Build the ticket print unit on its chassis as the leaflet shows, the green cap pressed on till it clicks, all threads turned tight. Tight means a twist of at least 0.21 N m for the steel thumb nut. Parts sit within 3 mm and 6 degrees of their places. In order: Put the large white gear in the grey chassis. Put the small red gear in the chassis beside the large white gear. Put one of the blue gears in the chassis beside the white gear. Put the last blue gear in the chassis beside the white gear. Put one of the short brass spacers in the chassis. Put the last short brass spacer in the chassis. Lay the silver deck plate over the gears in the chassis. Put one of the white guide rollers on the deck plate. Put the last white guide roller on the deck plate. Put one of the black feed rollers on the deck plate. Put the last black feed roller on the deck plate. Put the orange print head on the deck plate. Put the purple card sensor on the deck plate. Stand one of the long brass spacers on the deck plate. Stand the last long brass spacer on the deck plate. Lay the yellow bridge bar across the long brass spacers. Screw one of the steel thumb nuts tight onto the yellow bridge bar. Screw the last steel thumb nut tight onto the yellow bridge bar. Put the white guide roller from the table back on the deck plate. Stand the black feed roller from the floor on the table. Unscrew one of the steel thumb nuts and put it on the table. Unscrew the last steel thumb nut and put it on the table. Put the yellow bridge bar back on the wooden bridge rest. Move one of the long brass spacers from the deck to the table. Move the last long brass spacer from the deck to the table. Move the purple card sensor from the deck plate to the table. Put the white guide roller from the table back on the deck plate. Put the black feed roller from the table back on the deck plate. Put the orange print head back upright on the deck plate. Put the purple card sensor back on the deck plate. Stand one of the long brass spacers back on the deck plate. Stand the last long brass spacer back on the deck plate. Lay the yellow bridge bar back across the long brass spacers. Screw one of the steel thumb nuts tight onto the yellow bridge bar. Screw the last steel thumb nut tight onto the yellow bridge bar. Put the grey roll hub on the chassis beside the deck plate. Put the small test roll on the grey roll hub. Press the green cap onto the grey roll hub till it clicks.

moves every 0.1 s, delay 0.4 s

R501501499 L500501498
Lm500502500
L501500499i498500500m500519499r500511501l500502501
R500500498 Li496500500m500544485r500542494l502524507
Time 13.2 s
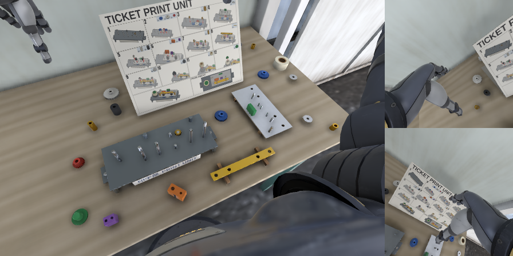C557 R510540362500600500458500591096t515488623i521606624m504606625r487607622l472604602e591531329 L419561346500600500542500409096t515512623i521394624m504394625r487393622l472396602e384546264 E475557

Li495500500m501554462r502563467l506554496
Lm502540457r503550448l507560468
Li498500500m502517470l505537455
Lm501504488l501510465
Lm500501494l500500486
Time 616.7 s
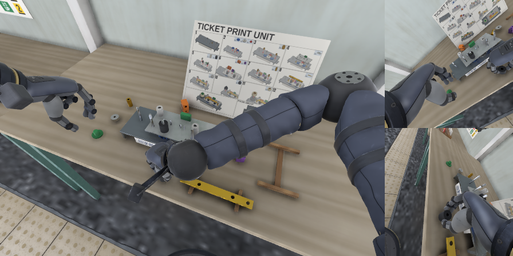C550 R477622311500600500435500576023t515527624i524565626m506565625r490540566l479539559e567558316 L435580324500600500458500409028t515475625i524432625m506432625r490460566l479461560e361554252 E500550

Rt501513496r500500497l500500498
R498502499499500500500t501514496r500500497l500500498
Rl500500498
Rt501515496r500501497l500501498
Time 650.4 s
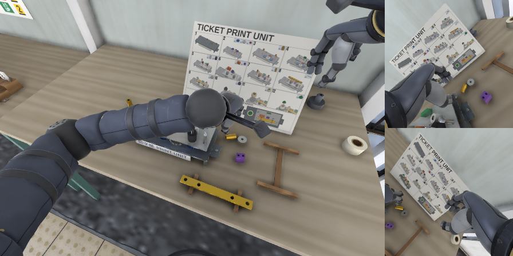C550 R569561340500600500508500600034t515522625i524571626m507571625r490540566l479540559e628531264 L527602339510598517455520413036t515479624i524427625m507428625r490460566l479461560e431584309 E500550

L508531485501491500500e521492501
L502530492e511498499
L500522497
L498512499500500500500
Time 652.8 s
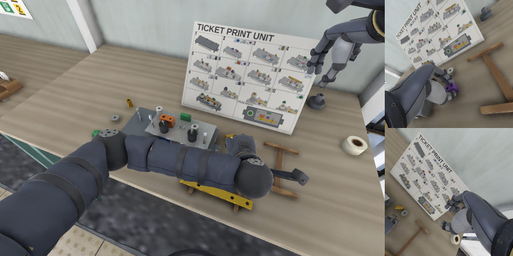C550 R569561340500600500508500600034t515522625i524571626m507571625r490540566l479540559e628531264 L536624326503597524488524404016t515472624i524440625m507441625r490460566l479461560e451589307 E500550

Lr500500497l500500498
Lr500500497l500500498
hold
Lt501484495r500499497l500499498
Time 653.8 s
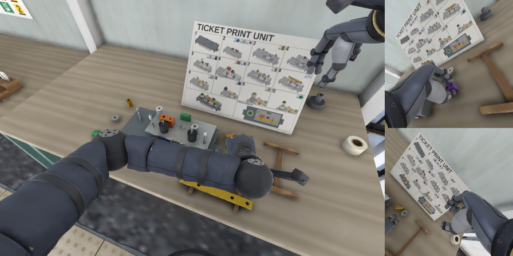C550 R569561340500600500508500600034t515522625i524571626m507571625r490540566l479540559e628530264 L536624326503597524488524404013t515468624i524440625m507440625r491459558l479459552e451589307 E500550

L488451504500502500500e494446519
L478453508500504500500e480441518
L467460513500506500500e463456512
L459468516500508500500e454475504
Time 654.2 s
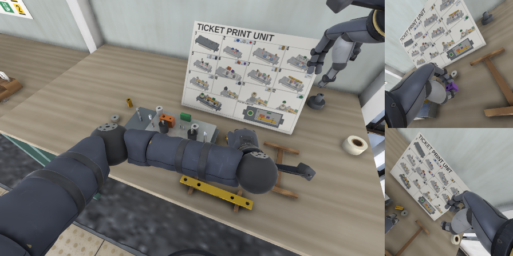C550 R569560340500600500508500600034t515522625i524571626m507571625r490540566l479540559e628530264 L536618326503597524488524404013t515468624i524440625m507440625r490459557l478458552e452585309 E500550

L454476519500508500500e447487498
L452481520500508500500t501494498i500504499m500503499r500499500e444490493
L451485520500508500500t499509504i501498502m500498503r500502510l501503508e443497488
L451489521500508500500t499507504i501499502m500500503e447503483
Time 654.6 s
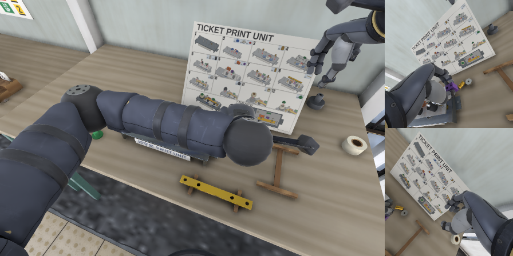C550 R569561340500600500508500600034t515522625i524571626m507571625r490540566l479540559e628531264 L528596329504597524483525405013t515468624i523440625m506440625r490458556l478458551e442564316 E500550

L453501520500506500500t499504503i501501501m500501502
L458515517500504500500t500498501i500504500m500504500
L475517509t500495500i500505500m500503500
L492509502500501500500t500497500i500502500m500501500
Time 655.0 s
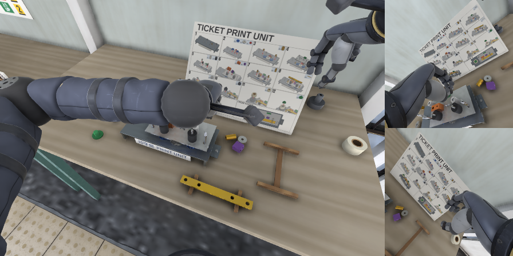C550 R569561340500600500508500600034t515522625i524571626m507571625r490540566l479540559e628531264 L511588337507597524473524407000t516456621i523446624m506447622r490458557l478459552e416559312 E500550

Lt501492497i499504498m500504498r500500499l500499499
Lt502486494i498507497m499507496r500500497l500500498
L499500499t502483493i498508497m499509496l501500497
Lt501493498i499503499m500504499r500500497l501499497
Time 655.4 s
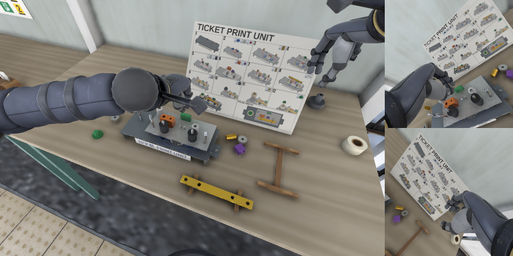C550 R569560340500600501508499600034t515522625i524571626m507571625r490540566l479540559e629531264 L493590345509597523465524410000t515460624i524448626m506449625r490460566l479461559e398563303 E500550

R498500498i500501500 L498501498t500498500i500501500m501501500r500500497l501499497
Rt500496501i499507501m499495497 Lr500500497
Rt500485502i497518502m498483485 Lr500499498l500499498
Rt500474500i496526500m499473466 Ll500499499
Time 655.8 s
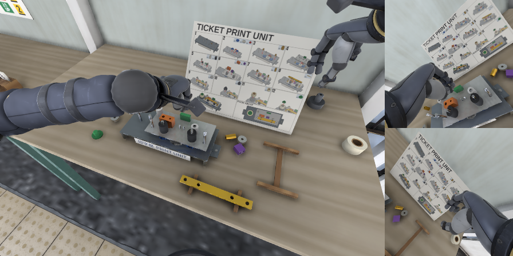C550 R569561340500600500508500600034t515522625i524571626m507571625r490540566l479540559e628531264 L493590345509597523465524410000t515456623i523450625m506450624r490460564l479461557e397563303 E500550

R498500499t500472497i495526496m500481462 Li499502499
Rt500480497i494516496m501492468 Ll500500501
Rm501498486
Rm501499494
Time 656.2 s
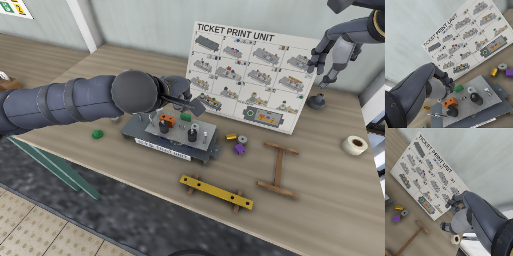C550 R569561339500600500508500600040t515517626i523580627m505563620r490540566l479540559e628531264 L493590345509597523465524410000t515458624i524449625m507450625r490460560l479460554e397563303 E500550

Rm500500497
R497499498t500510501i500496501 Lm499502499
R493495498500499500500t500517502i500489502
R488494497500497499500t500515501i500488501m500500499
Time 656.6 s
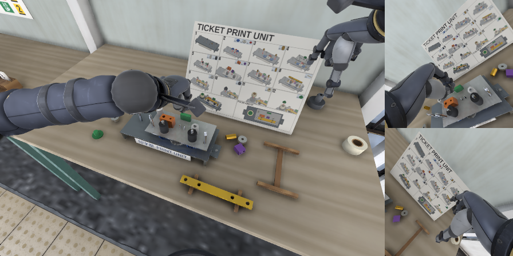C550 R569560340500600500508500600071t515489623i516606624m506544578r490540566l479540559e628531264 L493591345509597523465524410000t515458624i523449625m507450625r490459560l479459554e397563303 E500550

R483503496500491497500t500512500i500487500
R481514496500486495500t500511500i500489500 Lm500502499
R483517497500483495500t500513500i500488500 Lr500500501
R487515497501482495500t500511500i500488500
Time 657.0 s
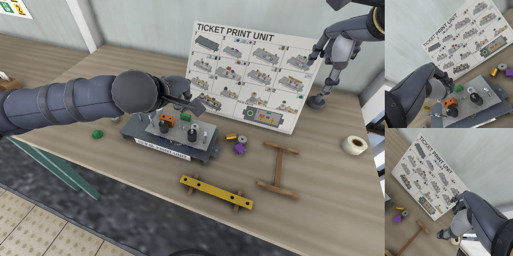C550 R568559339500600501507499600055t515500625i516597626m506544575r490540566l479540559e628530265 L493590345509597523465524410000t515458624i523449625m506450625r490459560l479459555e397563303 E500550

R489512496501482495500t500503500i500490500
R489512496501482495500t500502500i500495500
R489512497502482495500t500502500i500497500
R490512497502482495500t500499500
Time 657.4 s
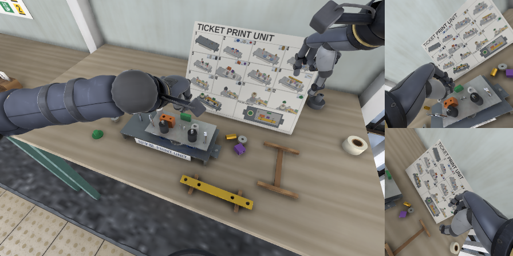C550 R562564338507600501486500599032t515515625i516582626m506544574r490540566l479540559e627530267 L493590345509597523465524410000t515458624i523449625m506450625r490459560l479459555e397563303 E500550

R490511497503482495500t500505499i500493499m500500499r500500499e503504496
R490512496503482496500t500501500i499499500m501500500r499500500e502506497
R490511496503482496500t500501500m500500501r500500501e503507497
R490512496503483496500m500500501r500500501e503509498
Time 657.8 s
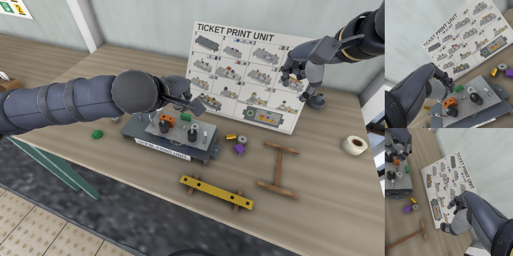C550 R558569338513599506460500592025t515519625i516574626m506544574r490540566l479540559e627532268 L493590345509597523465524410000t515458624i523449625m506450625r490459561l479459555e397563303 E500550

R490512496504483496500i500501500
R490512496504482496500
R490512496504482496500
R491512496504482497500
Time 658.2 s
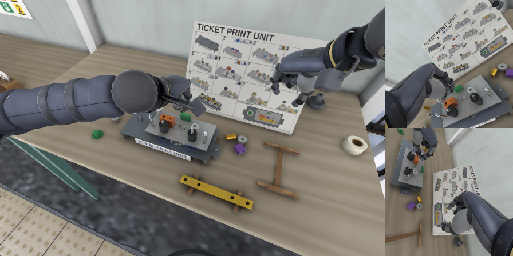C550 R555573337517598513440500580023t515520624i515572625m507543574r490540566l479540559e628534267 L493590345509597523465524410000t515458624i523449625m506450625r490459561l479459555e397563303 E500550

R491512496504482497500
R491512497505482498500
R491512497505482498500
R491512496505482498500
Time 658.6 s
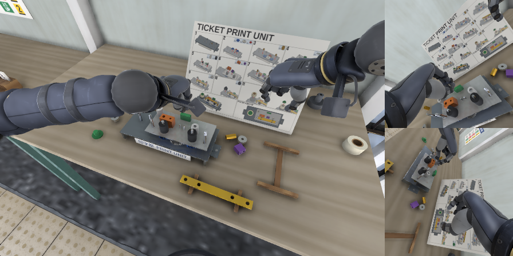C550 R552578336518595524421500562023t515520624i515573625m506543574r490540566l479540559e628536267 L493590345509597523465524410000t515458624i523449625m506450625r490459561l479459555e397563303 E500550

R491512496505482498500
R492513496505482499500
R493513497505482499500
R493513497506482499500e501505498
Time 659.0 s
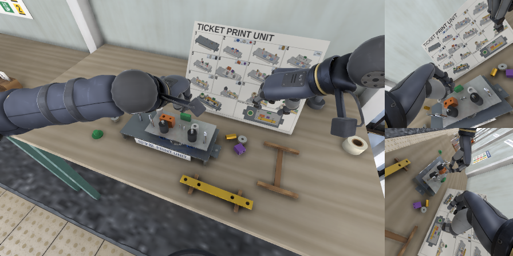C550 R548583336514593535408500538023t515520624i515573625m506543574r490540566l479540559e629540267 L493590345509597523465524410000t515458624i523449625m506450625r490459561l479459555e397563303 E500550

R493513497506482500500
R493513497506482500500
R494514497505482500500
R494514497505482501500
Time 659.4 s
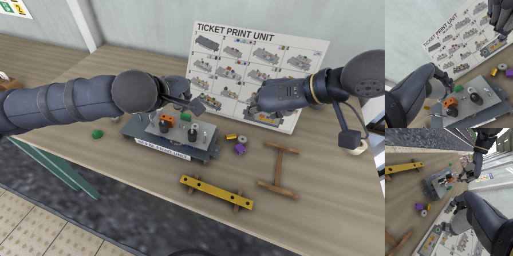C550 R545589335504589545400500509023t515520624i515573625m506543574r490540566l479540559e630543266 L493590345509597523465524410000t515458624i523449625m506450625r490459561l479459555e397563303 E500550

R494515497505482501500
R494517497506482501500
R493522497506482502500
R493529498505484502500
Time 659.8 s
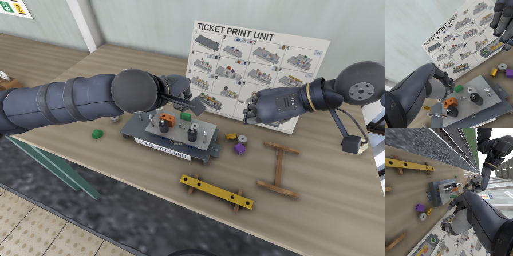C550 R542594335490585552402500482023t515520624i515573625m506543574r490540566l479540559e630545266 L493590345509597523465524410000t515458624i523449625m506450625r490459561l479459555e397563303 E500550

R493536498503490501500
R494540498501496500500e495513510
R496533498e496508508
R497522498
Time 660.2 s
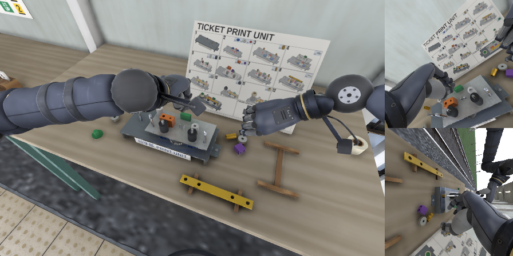C550 R540602334474580554409499457023t515520624i515573625m506543574r490540566l479540559e630549268 L493590345509597523465524410000t515458624i523449625m506450625r490459561l479459555e397563303 E500550

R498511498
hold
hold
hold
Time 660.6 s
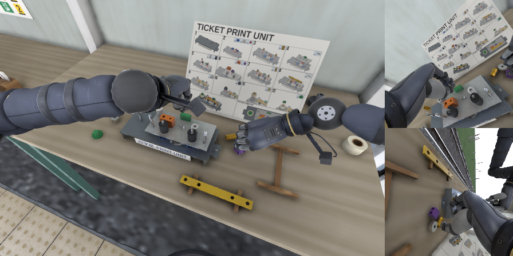C550 R538617334470579553412499452023t515520624i515573625m506543574r490540566l479540559e628554271 L493590345509597523465524410000t515458624i523449625m506450625r490459561l479459555e397563303 E500550

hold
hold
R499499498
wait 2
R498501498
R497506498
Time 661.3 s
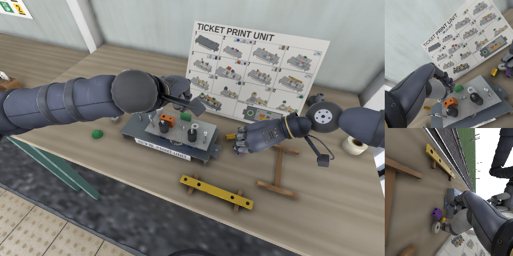C550 R538618334470579553412499452023t515520624i515573625m506543574r490540566l479540559e627555272 L493590345509597523465524410000t515458624i523449625m506450625r490459561l479459555e397563303 E500550

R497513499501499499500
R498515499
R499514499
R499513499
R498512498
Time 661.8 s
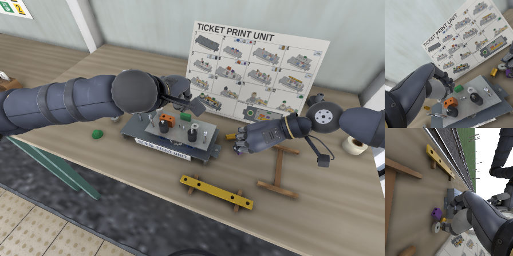C550 R538619334470579553412499452023t515520624i515573625m506543574r490540566l479540559e627555272 L493590345509597523465524410000t515458624i523449625m506450625r490459561l479459555e397563303 E500550

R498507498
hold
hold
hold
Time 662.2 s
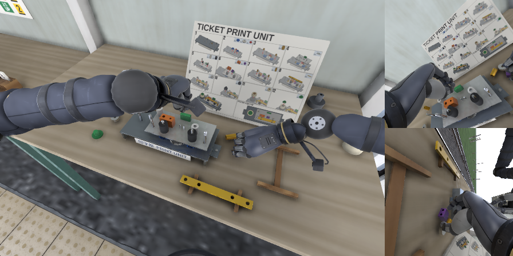C550 R538625334470579554413500451023t515520624i515573625m506543574r490540566l479540559e627558273 L493590345509597523465524410000t515458624i523449625m506450625r490459561l479459555e397563303 E500550

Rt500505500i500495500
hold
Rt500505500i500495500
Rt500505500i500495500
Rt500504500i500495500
